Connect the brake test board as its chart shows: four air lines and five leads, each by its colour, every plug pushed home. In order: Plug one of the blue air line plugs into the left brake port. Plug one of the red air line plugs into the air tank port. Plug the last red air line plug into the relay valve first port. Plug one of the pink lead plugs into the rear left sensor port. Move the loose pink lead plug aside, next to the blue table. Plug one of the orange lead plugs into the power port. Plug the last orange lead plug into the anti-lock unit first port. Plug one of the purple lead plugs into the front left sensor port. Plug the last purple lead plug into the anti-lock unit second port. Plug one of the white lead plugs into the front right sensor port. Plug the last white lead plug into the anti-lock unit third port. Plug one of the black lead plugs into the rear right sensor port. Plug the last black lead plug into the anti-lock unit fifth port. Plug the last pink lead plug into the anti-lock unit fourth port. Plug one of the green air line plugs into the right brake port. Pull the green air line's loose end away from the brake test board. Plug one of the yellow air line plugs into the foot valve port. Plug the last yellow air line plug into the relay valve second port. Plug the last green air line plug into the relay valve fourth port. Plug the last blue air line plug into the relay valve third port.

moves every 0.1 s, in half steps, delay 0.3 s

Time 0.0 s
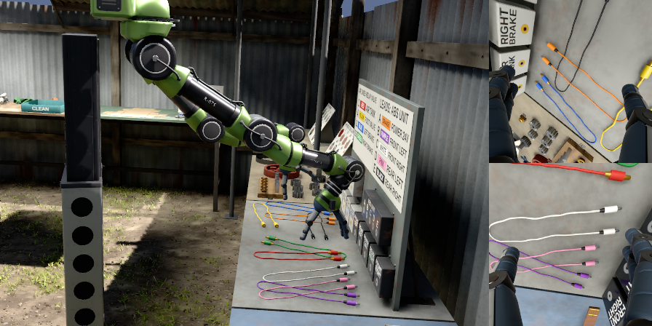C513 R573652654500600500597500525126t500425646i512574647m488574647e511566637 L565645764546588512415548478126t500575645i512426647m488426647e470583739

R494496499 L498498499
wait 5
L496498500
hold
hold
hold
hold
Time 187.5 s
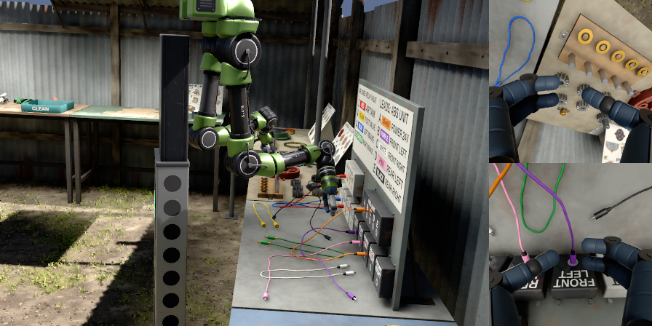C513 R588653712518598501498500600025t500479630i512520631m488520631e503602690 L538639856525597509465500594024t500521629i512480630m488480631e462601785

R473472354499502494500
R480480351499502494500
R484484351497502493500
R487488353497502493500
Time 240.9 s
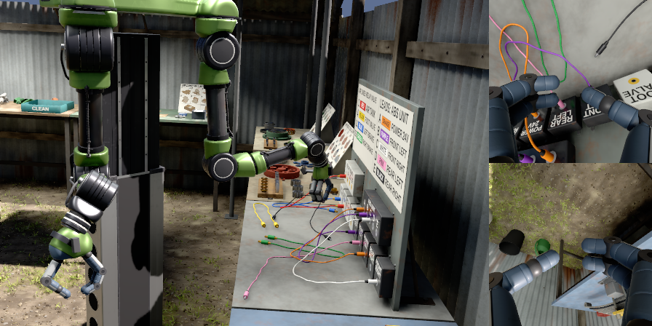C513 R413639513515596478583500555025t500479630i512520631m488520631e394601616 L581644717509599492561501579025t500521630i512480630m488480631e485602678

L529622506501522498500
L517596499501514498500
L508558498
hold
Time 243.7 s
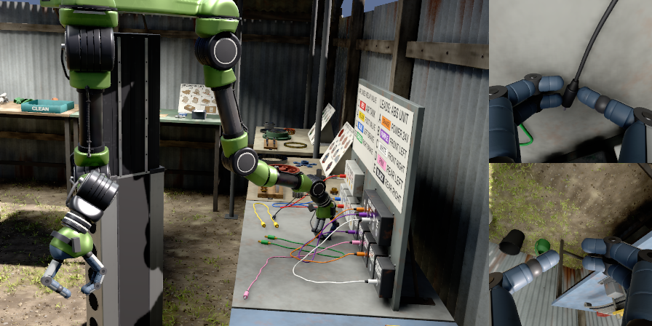C513 R414639513515596478583500555025t500479630i512520631m488520631e394601616 L590687731508599491577499564014t500516629i512485630m488485631e500600687

Li500505500
Lt500496498i500502499m500504498
Lt500488493i500506495m500509495
Lt500483489i500510493m500513493
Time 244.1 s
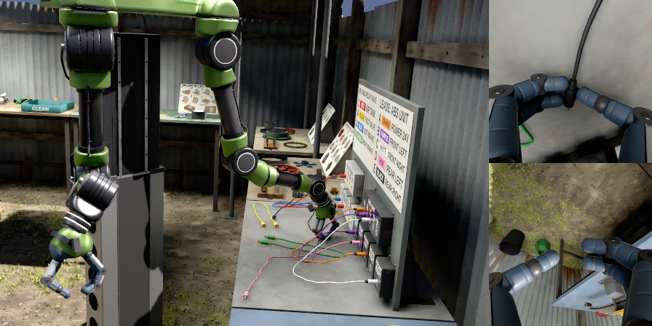C513 R413639513515596478583500555025t500479630i512520631m488520631e394601616 L590687731508599491577499564011t500516629i512490631m488486631e500600687

L500494500t500488492i500508494m500509495
L496472500503500492500t500489494i500510495m500510495
L489444495507500485500t500489494
L472422488501500487500t500489493i500510494
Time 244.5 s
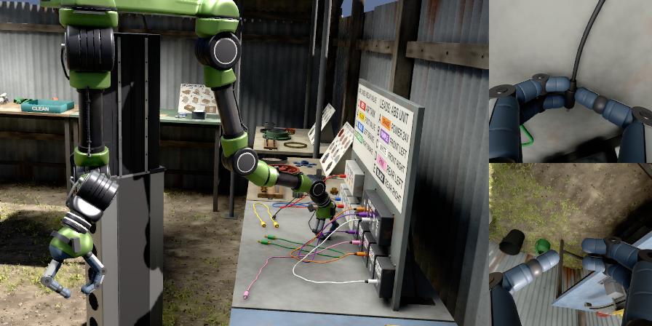C513 R414639513515596478583500555025t500479630i512520631m488520631e394601616 L590687731508599491577499564006t500512627i512491630m488488630e500600687

L457408478494498491500t500488493i500511494m500511495
L441406470486498496500t500486491i500512492m500513493
L432410465481498500500t500485490i500514492m500514492
L425416461477498502500t500484489i500514491
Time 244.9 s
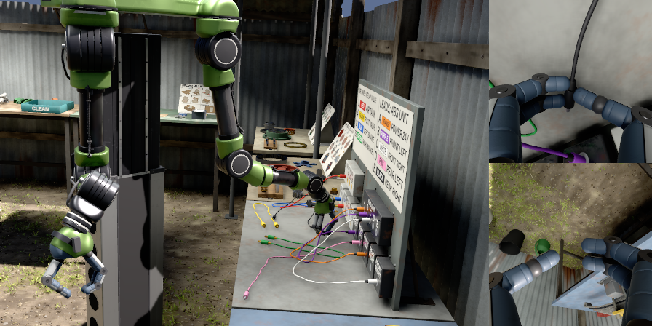C513 R414639513514596478583500555025t500479630i512520631m488520631e394601616 L589680730514599493577494564005t500512627i512491630m488488630e494601684

L423422457475498503500
L425426451474498505500t500485490m500515492
L427430443475500506500
L431436433477506507500
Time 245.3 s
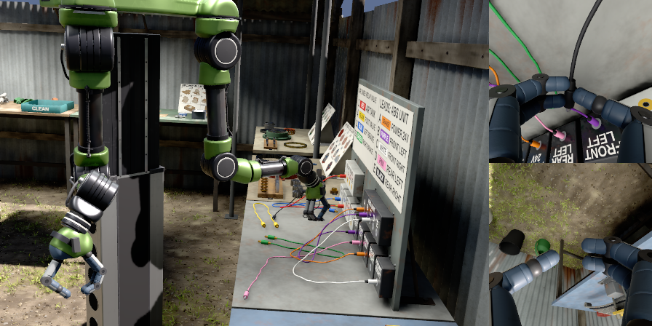C513 R413639513515596478583500555025t500479630i512520631m488520631e394601616 L578664724515598484576499565005t500511626i512491630m488488630e482603678

L436440425478510510500
L443446418479516511500
L448452409483520513500
L455460402484526514500
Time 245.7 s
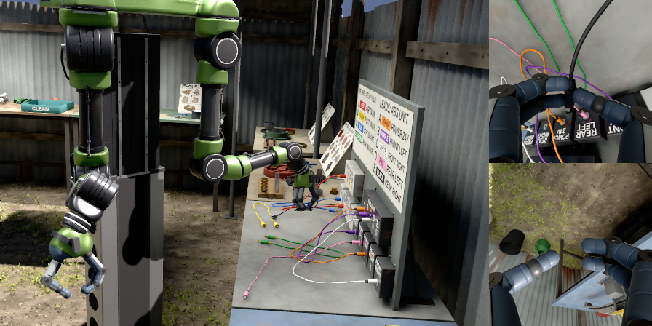C513 R413639513515596478583500555025t500479630i512520631m488520631e394601616 L565652715513595470575510565004t500511626i512491630m488488631e473602672

L462464399486526515500
L469470394485526517500
L476476391486522519500
L482482388487520520500
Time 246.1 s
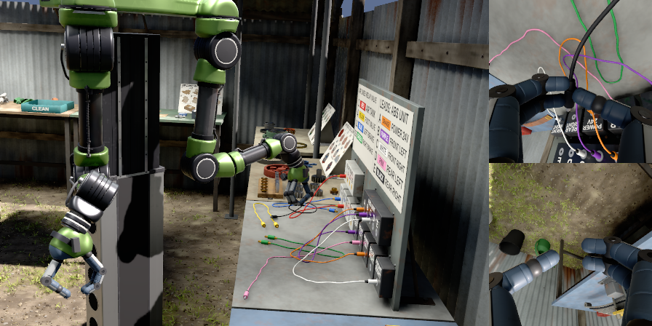C513 R413639513515596478583500555025t500479630i512520631m488520631e394601616 L556643699503592460581521555004t500511626i512491630m488488631e467602669

L488488387491518523500
L496494385494514522500
L502500383499512521500
L509506383502506520500
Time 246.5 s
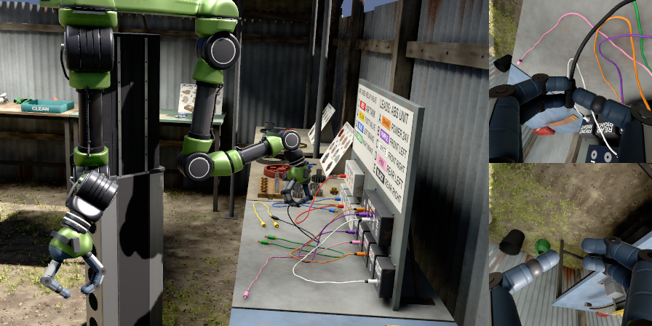C513 R413639513515596478583500555025t500479630i512520631m488520631e394601616 L551639680487588454585534541004t500511626i512491630m488488631e464601671

L513510384506500518500
L523516387509492515500
L530522391511484512500
L544532403516474508500
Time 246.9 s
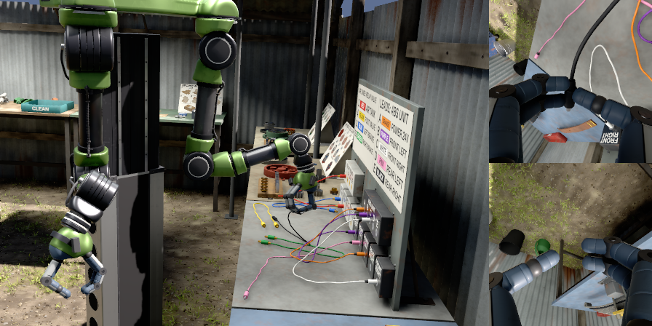C513 R413639513515596478583500555025t500479630i512520631m488520631e394601616 L550638660473585455582545535004t500511626i512491630m488488631e467602675

L558542418518464504500
L574552442522452502500
L582558466524444499500
L586564487528436494500
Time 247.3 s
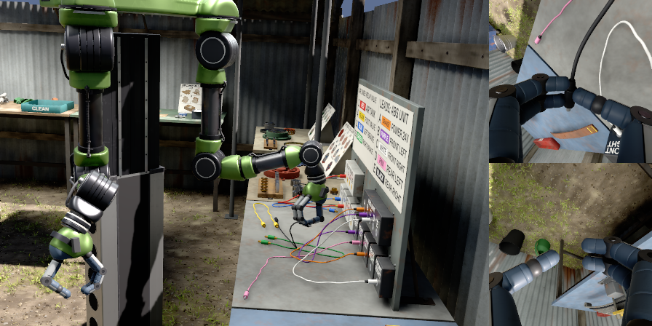C513 R413639513515596478583500555025t500479630i512520631m488520631e394601616 L555642642469586458576549544004t500511626i512491630m488488631e477603677

L584568501532434487500
L581574510533436481500
L576578514535440477500
L575578516538446472500
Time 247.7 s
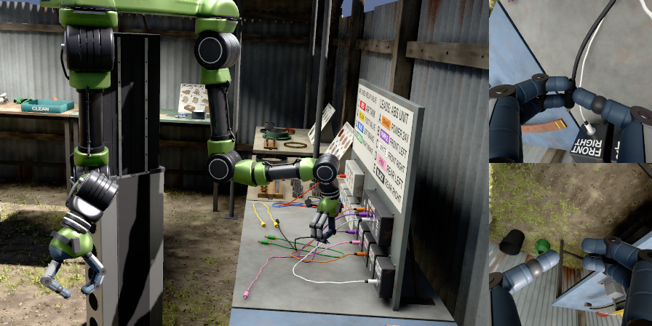C513 R414639513515596478583500555025t500479630i512520631m488520631e394601616 L569652634481591463557541571004t500511626i512491630m488488631e489602672

L578572515540452470500
L574552510533464481500
L568530504523476493500
L546512502
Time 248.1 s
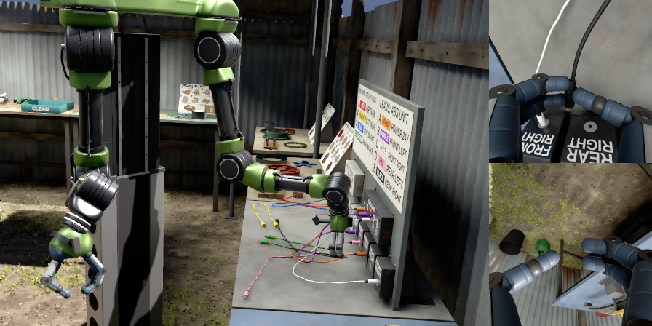C513 R413639513515596478583500555025t500479630i512520631m488520631e394601616 L583666636502598480530518593004t500511626i512491630m488488631e498600667

hold
hold
hold
hold
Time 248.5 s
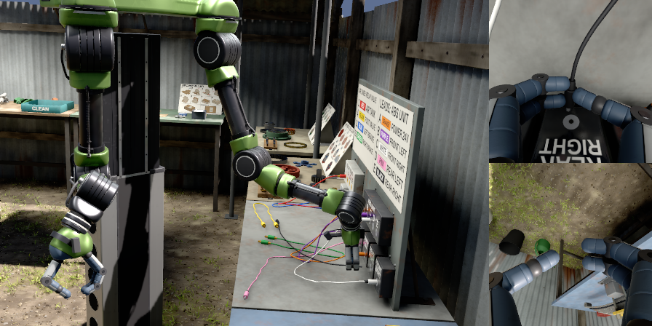C513 R414639513515596478583500555025t500479630i512520631m488520631e394601616 L595673637512599497515501599004t500511626i512491630m488488631e512595659

hold
hold
hold
hold
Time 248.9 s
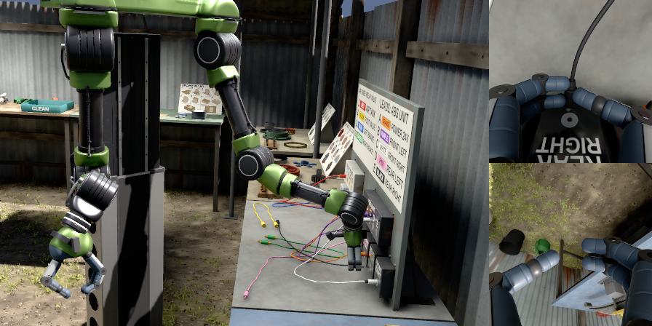C513 R413639513515596478583500555025t500479630i512520631m488520631e394601616 L596673638512599498514501599004t500511626i512491630m488488631e512595659

hold
hold
hold
hold
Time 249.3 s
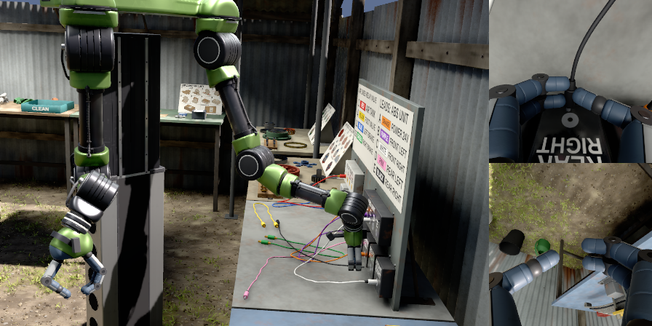C513 R414639513515596478583500555025t500479630i512520631m488520631e394601616 L596673637512599498514501599004t500511626i512491630m488488631e513595659

hold
L472494506
L445486513
L420470526501500498500
L411454537501502498500
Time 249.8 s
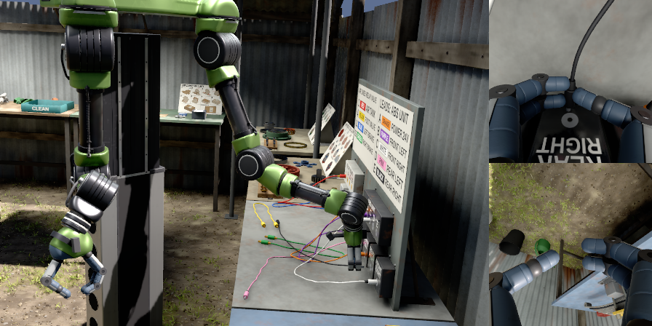C513 R413639513515596478583500555025t500479630i512520631m488520631e394601616 L596673637512599498514501599004t500511626i512491630m488488631e512595659

L409442547
L413436552
L418436560500502500500
L424436566
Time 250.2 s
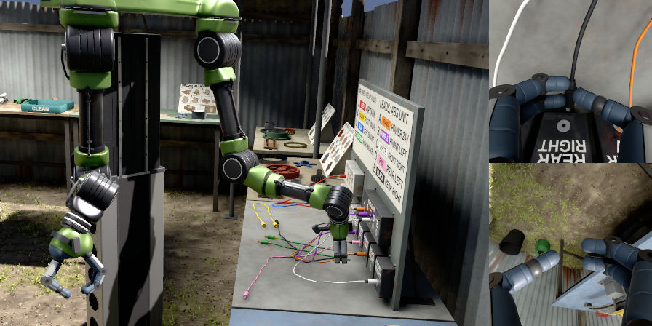C513 R413639513515596478583500555025t500479630i512520631m488520631e394601616 L583668642513599498515500599004t500511626i512491630m488488631e500600665

L431442577
L438448589501500498500
L451458599501502498500
L464466607
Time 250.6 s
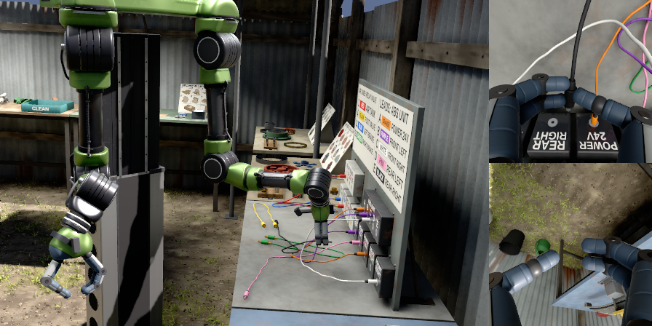C513 R413639513515596478583500555025t500479630i512520631m488520631e394601616 L570657652513599497516500599004t500511626i512491630m488488631e484603673

L476476615
L486484618
L495492619501502498500
L499498619
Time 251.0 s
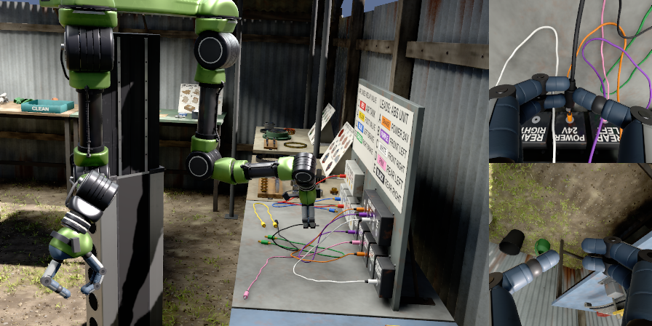C513 R413639513515596478583500555025t500479630i512520631m488520631e394601616 L562650669514599497517500599004t500511626i512491630m488488631e471602679

L506504619
L512512618
L520522616501502498500
L528530611
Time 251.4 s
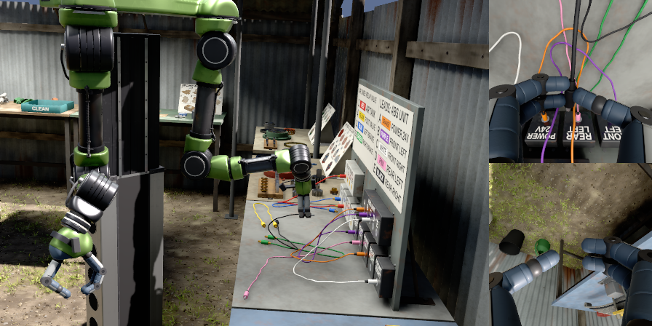C513 R413639513515596478583500555025t500479630i512520631m488520631e394601616 L561649689514599497518501598004t500511626i512491630m488488631e465602677

L536542605
L544554596
L553566582502502497500
L558574569
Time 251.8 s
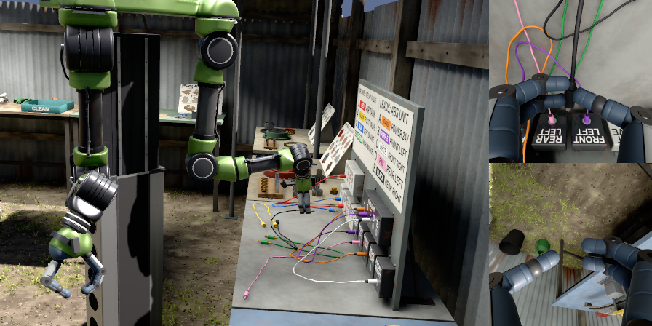C513 R413639513515596478583500555025t500479630i512520631m488520631e394601616 L565653708514599496519501598004t500511626i512491630m488488631e469602674

L559580557
L557580549
L550582541
L541580532501502498500
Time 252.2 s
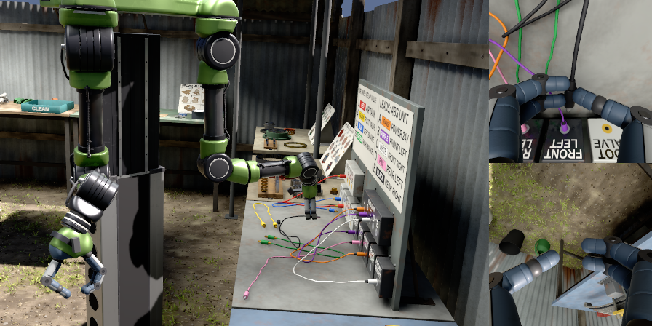C513 R413639513515596478583500555025t500479630i512520631m488520631e394601616 L574664722515599497520500598004t500511626i512491630m488488631e480603676

L528576522
L516566512
L506542506
L501520503
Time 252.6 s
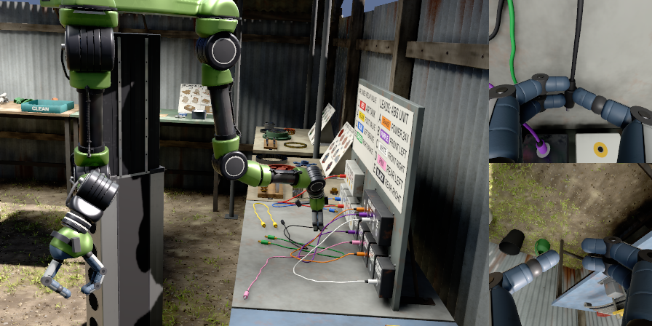C513 R414639513515596478583500555025t500479630i512520631m488520631e394601616 L583678729515599497520500598004t500511626i512491630m488488631e492602681

L497504501
hold
hold
Lt500487491i500513492m500513492
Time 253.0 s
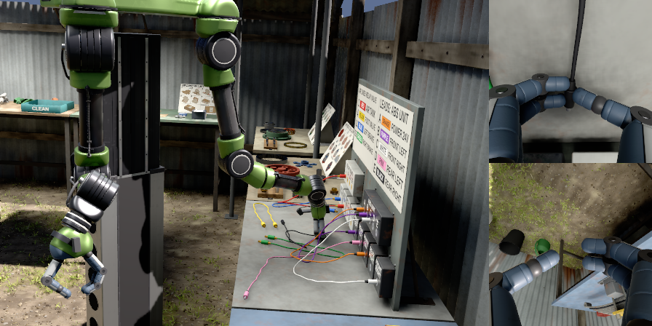C513 R414639513515596478583500555025t500479630i512520631m488520631e394601616 L584686730516599497521500598004t500511626i512491630m488488631e497601684

Lt500496497i500504496m500505496
Lt500506502i500493500m500495499
Lt500510503i500490500m500492500
Lt500511503i500489500m500491500
Lt500507502i500493501m500494501
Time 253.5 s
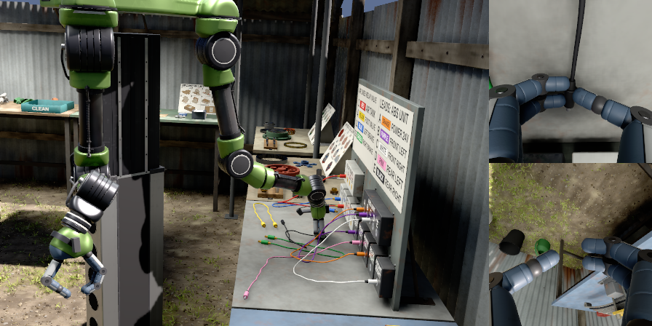C513 R414639513515596478583500555025t500479630i512520631m488520631e394601616 L584686730516599497521500598005t500511626i512491630m488488631e497601684

Lt500502501i500497501m500498501
hold
L497488501
L497470501i500501500
